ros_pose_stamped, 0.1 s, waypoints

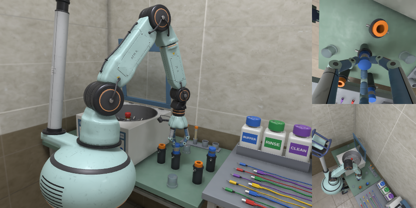R 321 -140 844, 0 0 -100, 98 -17 0, 29, tips 0 -20 146, 20 12 146, -20 12 146. Base. Camera -601 -596 1296, 82 52 -24, 54 -84 4
pose: {position: {x: 0.3214, y: -0.1401, z: 0.8441}, orientation: {x: 0.766, y: 0.643, z: -0.003, w: 0.000}}
gripper: {position: 0.0287}
thumb: {thumb_x: 0.0000, thumb_y: -0.0204, thumb_z: 0.1465}
index: {index_x: 0.0202, index_y: 0.0116, index_z: 0.1458}
middle: {middle_x: -0.0200, middle_y: 0.0118, middle_z: 0.1464}
base: {forward: 0.0000, left: 0.0000, turn_left: 0.000}

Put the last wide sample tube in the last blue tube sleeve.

pose: {position: {x: 0.3209, y: -0.1401, z: 0.8371}, orientation: {x: 0.763, y: 0.646, z: 0.002, w: 0.004}}
gripper: {position: 0.0146}
thumb: {thumb_x: 0.0000, thumb_y: -0.0100, thumb_z: 0.1415}
index: {index_x: 0.0077, index_y: 0.0042, index_z: 0.1399}
middle: {middle_x: -0.0071, middle_y: 0.0038, middle_z: 0.1404}
base: {forward: 0.0000, left: 0.0004, turn_left: 0.000}
